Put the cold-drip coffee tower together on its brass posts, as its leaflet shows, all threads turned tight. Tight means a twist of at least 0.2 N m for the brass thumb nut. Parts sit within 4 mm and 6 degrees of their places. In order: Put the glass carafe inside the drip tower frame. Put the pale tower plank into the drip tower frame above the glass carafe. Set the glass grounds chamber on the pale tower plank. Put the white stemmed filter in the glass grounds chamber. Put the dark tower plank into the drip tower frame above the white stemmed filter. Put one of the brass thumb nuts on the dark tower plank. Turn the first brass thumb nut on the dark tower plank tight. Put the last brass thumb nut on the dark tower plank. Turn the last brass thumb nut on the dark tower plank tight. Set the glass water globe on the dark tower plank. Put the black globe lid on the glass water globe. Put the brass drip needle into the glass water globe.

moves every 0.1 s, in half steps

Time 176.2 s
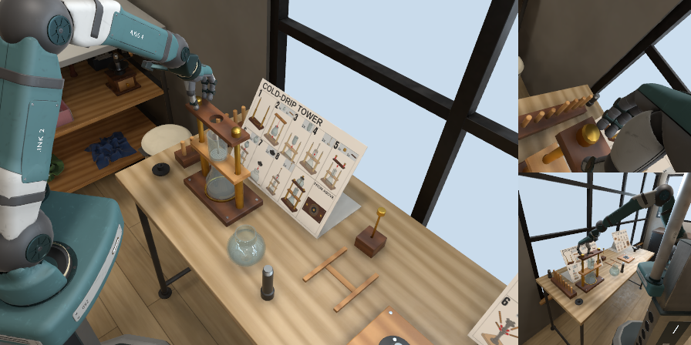C543 R456667498500600500543500590038t515520624i521573625m504573625e415568402

R443498511500490500500i500501500
R469498488
R505500476500502500500
R532500477500508500500
R544502473500510500500
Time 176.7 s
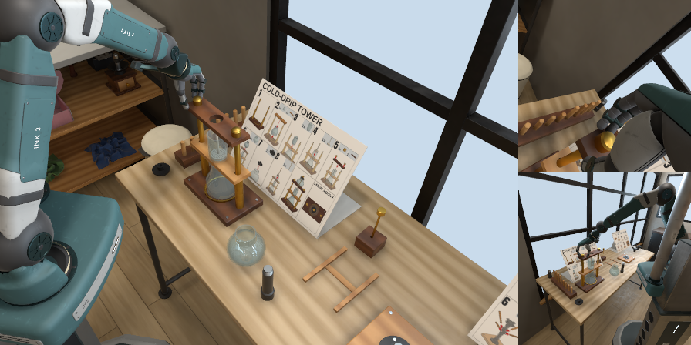C543 R451667497500600500540500591041t515520624i521574625m504577626e413567401

R544500467500510500500m500496499
R532500487i499496500
R515500522i499494500
R497500537497490496500m500501500
R487502527494478489500i500499500
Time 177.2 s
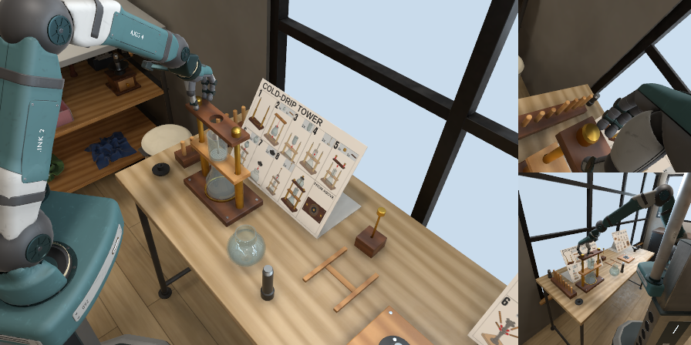C543 R457667497500600500544500590039t515520624i521573626m504573625e415569402

R482500512494470483500i500501500
R478502504496468480500
R480502504496468478500
R486502503496468478500
R494500501496472480500
